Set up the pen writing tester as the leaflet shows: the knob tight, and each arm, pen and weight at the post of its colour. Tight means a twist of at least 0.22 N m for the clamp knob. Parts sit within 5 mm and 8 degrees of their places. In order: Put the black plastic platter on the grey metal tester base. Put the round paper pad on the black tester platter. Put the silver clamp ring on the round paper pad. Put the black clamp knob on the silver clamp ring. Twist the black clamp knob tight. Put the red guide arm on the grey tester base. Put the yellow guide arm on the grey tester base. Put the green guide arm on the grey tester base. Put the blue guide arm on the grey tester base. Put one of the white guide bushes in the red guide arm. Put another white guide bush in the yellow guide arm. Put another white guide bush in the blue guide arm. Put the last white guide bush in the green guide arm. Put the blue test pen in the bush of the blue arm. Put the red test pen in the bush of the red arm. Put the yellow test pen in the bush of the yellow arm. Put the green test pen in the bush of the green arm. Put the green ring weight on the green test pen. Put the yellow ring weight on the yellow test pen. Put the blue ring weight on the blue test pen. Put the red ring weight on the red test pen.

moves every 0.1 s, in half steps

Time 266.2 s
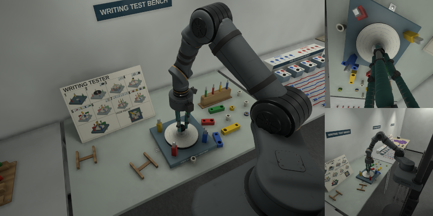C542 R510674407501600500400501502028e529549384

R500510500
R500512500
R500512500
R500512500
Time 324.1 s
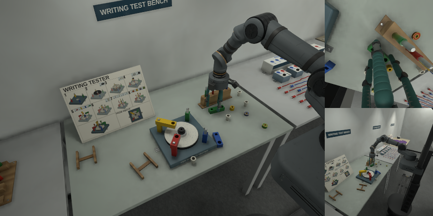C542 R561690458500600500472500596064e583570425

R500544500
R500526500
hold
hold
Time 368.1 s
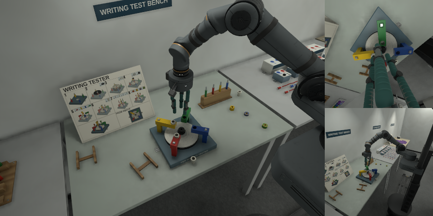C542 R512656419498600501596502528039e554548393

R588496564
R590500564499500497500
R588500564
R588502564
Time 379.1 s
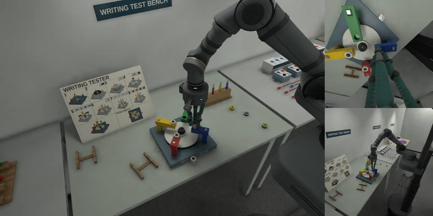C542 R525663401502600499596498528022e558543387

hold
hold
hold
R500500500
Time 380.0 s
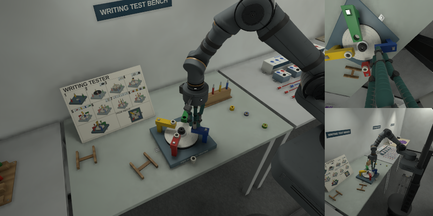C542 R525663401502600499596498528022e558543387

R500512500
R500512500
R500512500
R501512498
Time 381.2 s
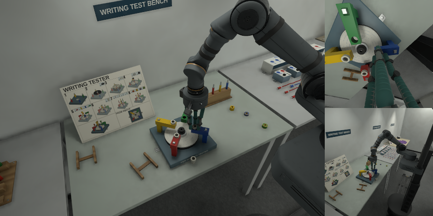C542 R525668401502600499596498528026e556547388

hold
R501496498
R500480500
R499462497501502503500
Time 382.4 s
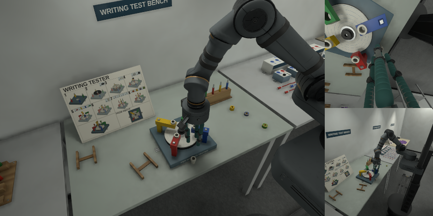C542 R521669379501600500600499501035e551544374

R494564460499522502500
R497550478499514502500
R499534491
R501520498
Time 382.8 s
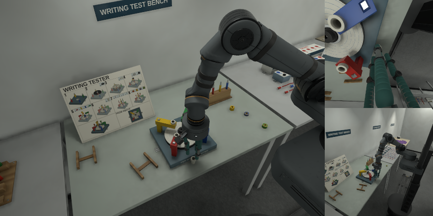C542 R521680373500600501599500490035e544552370

R500510500
R500506500
hold
hold
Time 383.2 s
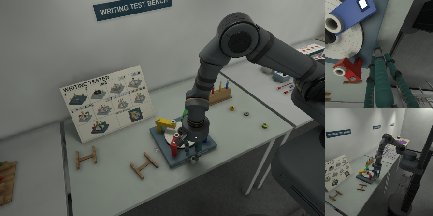C542 R521682373500600500599500490035e543553371

hold
R500502500
R501508498
R501510496
R502510494
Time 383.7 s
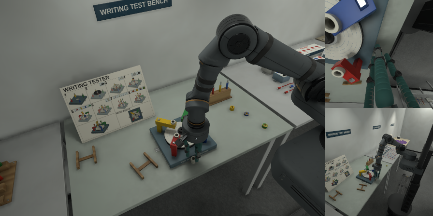C542 R521683372500600500599501490035e543554370

R502510494
R501512496
R501512498
R501510498
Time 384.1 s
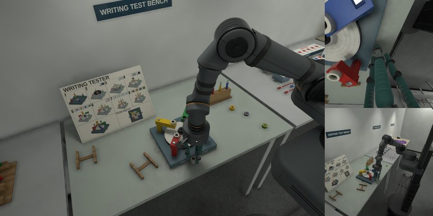C542 R521686372500600500599500490035e542556370

R501510498
R500512500
R500512500
R500512500
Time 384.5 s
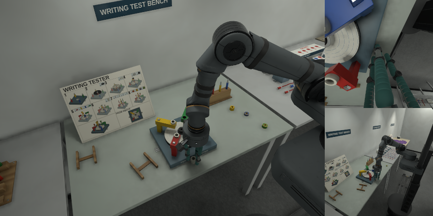C542 R521688371500600500599500490035e541558370

R500512500500500500493
hold
R499502502500500500492
R499500504
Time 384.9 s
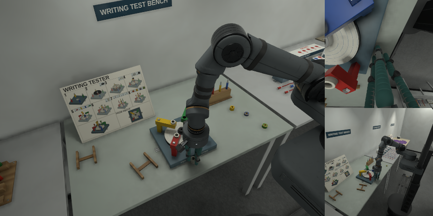C542 R521690372500600500600500490027e540559370

R498500506500500500497
hold
R497500501500500500496
R497500501500500500490
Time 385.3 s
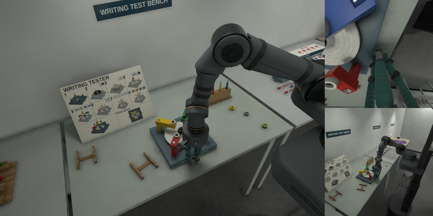C542 R521690372500600500599500490025e540559371

hold
hold
hold
R500500500
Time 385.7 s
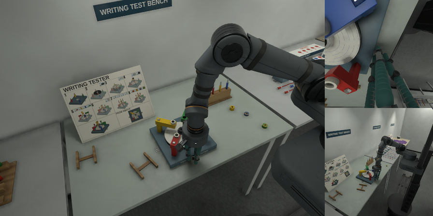C542 R521690372500600500599500490024e540560371

hold
R500500500500500500490
hold
hold
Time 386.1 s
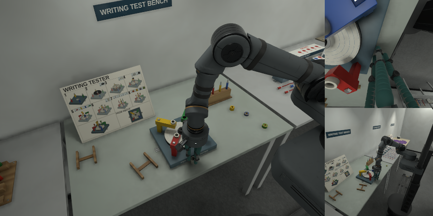C542 R521690372500600500599500490022e540559371

hold
hold
R500480500
R502458501
R501430504
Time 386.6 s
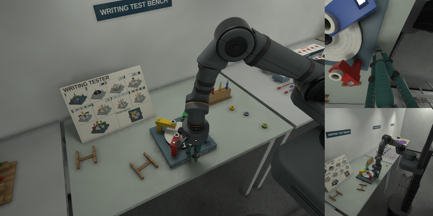C542 R521685372500600500600501490022e542556370

R501412511
R498406531
R495408551
R492416569
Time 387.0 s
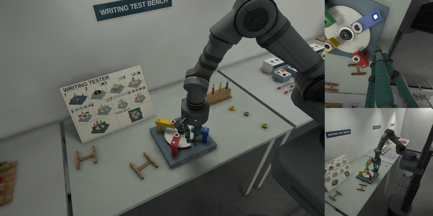C542 R520664380499600500600501490022e552542373

R490428581
R490446592
R489462602
R487480607
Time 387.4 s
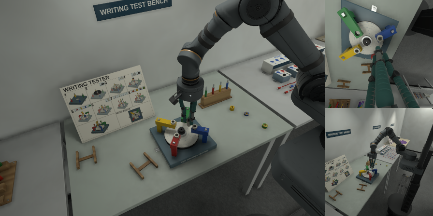C542 R517653400500600499599500490022e558538382

R487496607
R488512593
R490524573
R494528542
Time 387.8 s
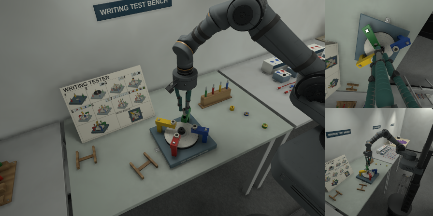C542 R515656418500600499599499490022e555545393

R498524518
R501516504
R500508500
hold
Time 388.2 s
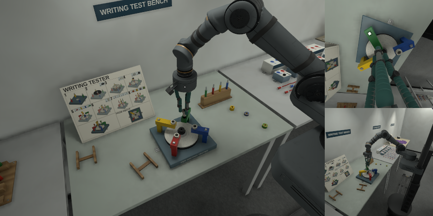C542 R515659419500600500600500490022e554548395

hold
hold
R500502500
R501506498503500499500
R499510497504500499500
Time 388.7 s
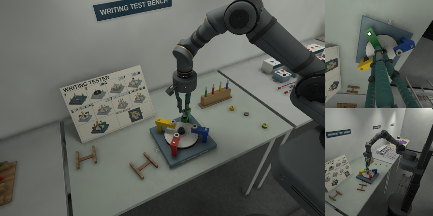C542 R515660419500600501599500490022e554548395

R499512497
R500512500
R499512502
R499512502
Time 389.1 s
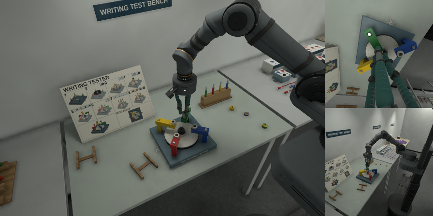C542 R515662419500600502599500490022e553549395

R500510500
R501510498
R500512500
R500512500
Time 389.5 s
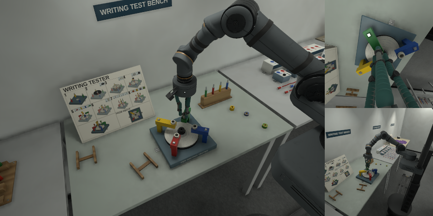C542 R515665419500600502599500490022e552551395

R500512500
R500512500
R500512500
R500510500
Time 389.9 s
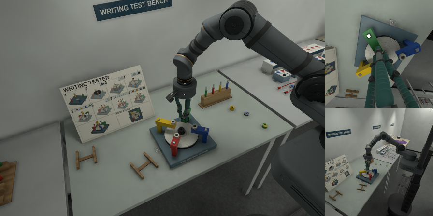C542 R515668419500600502599500490022e552552396

R500508500
hold
hold
R500502500500500500510
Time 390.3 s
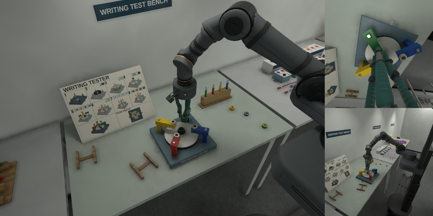C542 R515668419500600502599500490022e551553396

hold
hold
hold
R500496500
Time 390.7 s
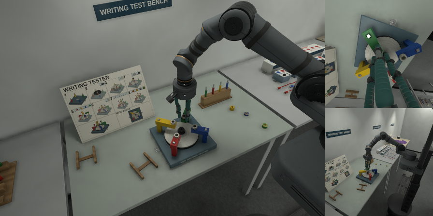C542 R515668419500600502599500490033e551553396

R500478500
R505460504498500499495
R520446517
R537444536500498500500
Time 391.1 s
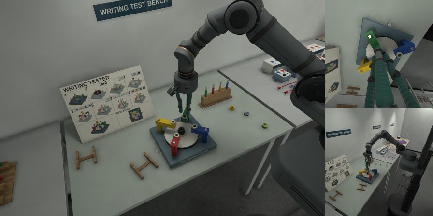C542 R517659421500600502600500490028e555548395

R559460556500494500500
R574478569498492499500
R579490577498492499500
R579494577500492500500
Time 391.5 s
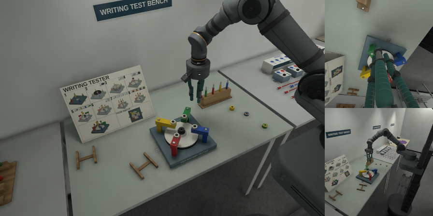C542 R530654435500600502600500495028e566545402

R580496576500490500500
R580496576500490500500
R582496576500492500500
R579494577500492500500
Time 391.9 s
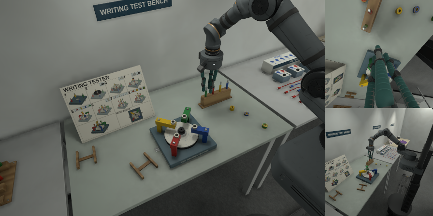C542 R550653453499600501600501503027e578546411

R579494577501490498500
R579496577501490498500
R580496576500492500500
R579496577500492500500
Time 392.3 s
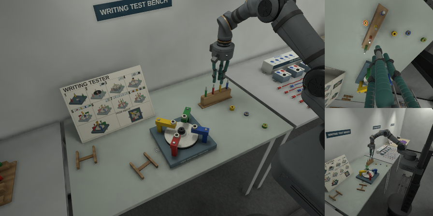C542 R566652470499600500600500510027e588551420

R581496578500490500500
R576502574500492500500
R565516564501494498500
R549526550503496499500
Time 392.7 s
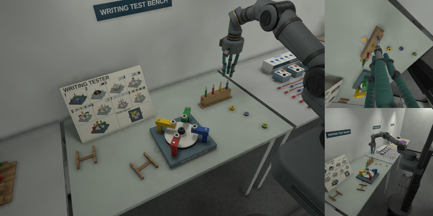C542 R582654485500600500599500515028e597563430

R528528530
R512522515
R503514505
R499508502
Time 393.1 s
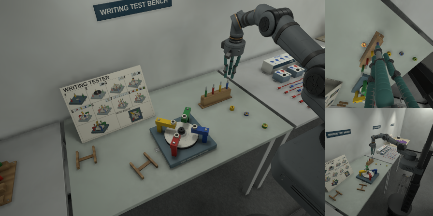C542 R584658488500600501599500516028e599569432

hold
hold
hold
R500516500
